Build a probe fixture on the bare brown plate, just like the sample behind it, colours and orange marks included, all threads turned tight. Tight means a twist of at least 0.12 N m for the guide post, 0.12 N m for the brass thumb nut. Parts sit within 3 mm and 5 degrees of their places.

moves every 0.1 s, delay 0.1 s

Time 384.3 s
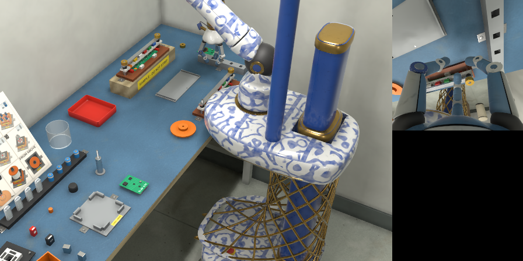C540 R519795716500600500599500516035t500475647i522513647m478512647e495686653

B495446500
B496450500
B496453500
B497459499
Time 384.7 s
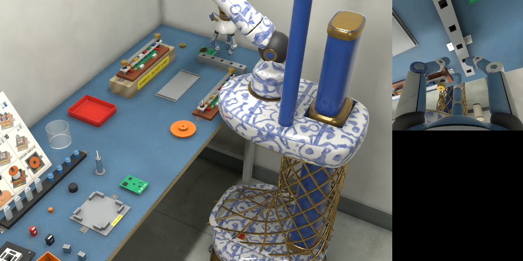C540 R533795736500600500599500516035t500475647i522513647m478512647e511686676

B497464499
B498470500
B498477500
B499484500
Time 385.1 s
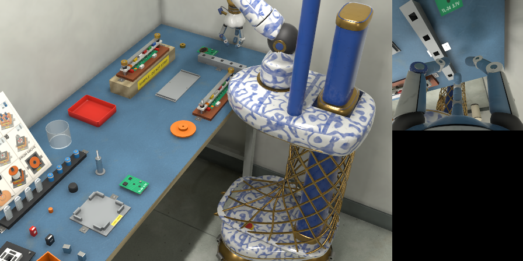C540 R541795748500600500599500516035t500475647i522513647m478512647e518686687

B499492500
hold
hold
hold
